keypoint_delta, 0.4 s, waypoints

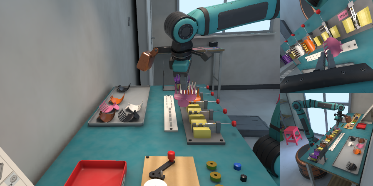R 155 218 780, 13 94 32, -34 35 -87, 8. Camera 365, -2 29 96, 100 5 0

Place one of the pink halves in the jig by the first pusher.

R541519416474494519490491532
